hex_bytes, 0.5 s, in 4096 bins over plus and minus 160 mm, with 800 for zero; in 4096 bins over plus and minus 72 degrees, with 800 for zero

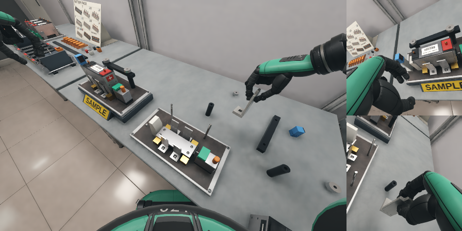R 247 244 263, -2 100 1, -67 -2 75, 2, tips 14 37 123, 23 54 125, 6 54 125, -10 43 56, -22 42 51. L -436 164 360, 0 100 0, -17 -1 -98, 36, tips 15 -21 124, 24 -72 125, 7 -72 126, -10 -40 66, -22 -39 59. Base. Head 0 45. Camera 438, 0 79 62, 100 0 0

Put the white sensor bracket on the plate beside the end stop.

C70BF773A7E2803771FFF8008008008008008008008008008008008008008008008008008008008008009E4800800800800800800800800800800800800800800800800800800800800
